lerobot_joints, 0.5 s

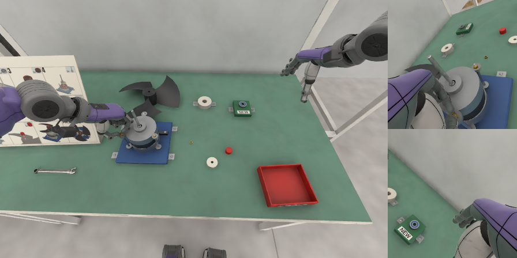R joints 100 66 -88 105 69 -56 33, 528 -265 209, 0 0 -100, 97 23 0, 96, tips 15 -12 123, 21 106 124, 4 106 125, -13 107 122. L joints 101 79 -113 118 78 -34 2, 387 260 92, -8 -1 -100, -77 63 6, 0, tips 17 -35 106, 19 -55 108, 6 -45 66, -10 -41 59. Torso joints 504. Base. Head 4 55. Camera 114 5 537, 57 4 -82, 8 -100 0
{"right_j1.pos": 100.4, "right_j2.pos": 65.5, "right_j3.pos": -87.8, "right_j4.pos": 105.0, "right_j5.pos": 68.5, "right_j6.pos": -55.6, "right_j7.pos": 32.6, "right_grip.pos": 100, "right_thumb_x.pos": 15.0, "right_thumb_y.pos": -12.1, "right_thumb_z.pos": 123.0, "right_index_x.pos": 21.1, "right_index_y.pos": 105.7, "right_index_z.pos": 124.2, "right_middle_x.pos": 3.9, "right_middle_y.pos": 106.4, "right_middle_z.pos": 125.3, "right_ring_x.pos": -12.6, "right_ring_y.pos": 106.8, "right_ring_z.pos": 121.6, "left_j1.pos": 101.5, "left_j2.pos": 79.1, "left_j3.pos": -112.6, "left_j4.pos": 118.1, "left_j5.pos": 78.2, "left_j6.pos": -33.6, "left_j7.pos": 2.4, "left_grip.pos": 0, "left_thumb_x.pos": 17.4, "left_thumb_y.pos": -34.8, "left_thumb_z.pos": 106.0, "left_index_x.pos": 19.0, "left_index_y.pos": -55.3, "left_index_z.pos": 107.8, "left_middle_x.pos": 6.4, "left_middle_y.pos": -44.5, "left_middle_z.pos": 65.5, "left_ring_x.pos": -9.8, "left_ring_y.pos": -41.2, "left_ring_z.pos": 58.7, "t1.pos": 504.1, "forward.pos": 0.0, "left.pos": 0.0, "turn_left.pos": 0.0, "pan.pos": 4.3, "tilt.pos": 55.1}

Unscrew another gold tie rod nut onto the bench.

{"right_j1.pos": 100.8, "right_j2.pos": 65.7, "right_j3.pos": -87.6, "right_j4.pos": 105.3, "right_j5.pos": 68.6, "right_j6.pos": -55.9, "right_j7.pos": 32.6, "right_grip.pos": 100, "right_thumb_x.pos": 14.9, "right_thumb_y.pos": -12.0, "right_thumb_z.pos": 123.1, "right_index_x.pos": 21.1, "right_index_y.pos": 105.6, "right_index_z.pos": 124.2, "right_middle_x.pos": 3.9, "right_middle_y.pos": 106.3, "right_middle_z.pos": 125.3, "right_ring_x.pos": -12.6, "right_ring_y.pos": 106.7, "right_ring_z.pos": 121.6, "left_j1.pos": 96.0, "left_j2.pos": 77.9, "left_j3.pos": -109.5, "left_j4.pos": 131.6, "left_j5.pos": 33.4, "left_j6.pos": -56.1, "left_j7.pos": 80.2, "left_grip.pos": 0, "left_thumb_x.pos": 17.5, "left_thumb_y.pos": -36.6, "left_thumb_z.pos": 105.0, "left_index_x.pos": 19.7, "left_index_y.pos": -51.3, "left_index_z.pos": 105.8, "left_middle_x.pos": 6.4, "left_middle_y.pos": -44.5, "left_middle_z.pos": 65.4, "left_ring_x.pos": -9.8, "left_ring_y.pos": -41.2, "left_ring_z.pos": 58.6, "t1.pos": 502.4, "forward.pos": 0.0, "left.pos": -0.1, "turn_left.pos": 0.0, "pan.pos": 4.4, "tilt.pos": 55.1}
